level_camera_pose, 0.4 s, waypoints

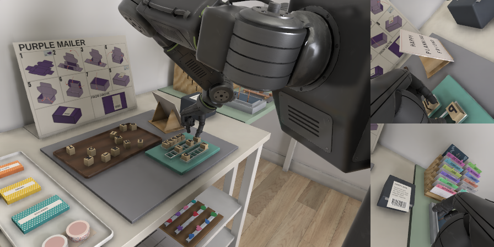R 253 225 965, 0 100 0, -37 0 93, 81, tips 13 -10 103, 18 89 104, 3 90 105, -11 90 102, -24 88 86. L 62 410 799, 2 100 -4, 73 -4 -69, 14, tips 12 -21 104, 13 -58 105, 5 -38 57, -9 -35 51, -18 -34 46. Base. Camera 1275, 4 43 90, 100 -9 0
R563556491500600500463500593081t500500500i500500500m500500500r500500500l500500500 L515603450502600496573496431014t500500500i500500500m500500500r500500500l500500500 B500500500

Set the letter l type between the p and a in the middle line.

L489601436504598482525481405013t500499500m500502504r500501504l501501502
